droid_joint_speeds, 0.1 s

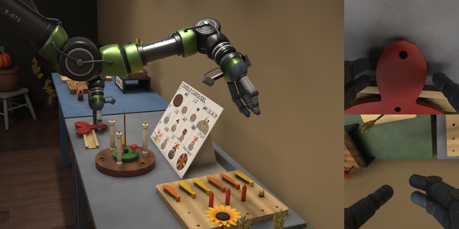R joints -9 46 60 -61 -82 -87, 818 -243 386, 45 -28 -85, -11 93 -36, 19, tips 0 -19 146, 12 18 146, -12 18 147. L joints 63 26 43 24 -101 37, 326 606 26, -1 0 -100, 21 -98 0, 75, tips 0 47 145, 12 -46 147, -12 -45 147. Torso joints 765. Base. Camera 539 -1180 685, 7 95 -32, 100 -7 3

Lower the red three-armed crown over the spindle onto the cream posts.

[0.00, 0.00, 0.00, 0.00, 0.00, 0.00, 0.85, 0.000, 0.000, 0.000, 0.000, 0.000, 0.000, 0.000, 0.000, 0.000, 0.00, 0.00, 0.00, 0.00, 0.00, 0.00, 0.40, 0.000, 0.000, 0.000, 0.000, 0.000, 0.000, 0.000, 0.000, 0.000, 0.000, 0.000, 0.000, 0.00]
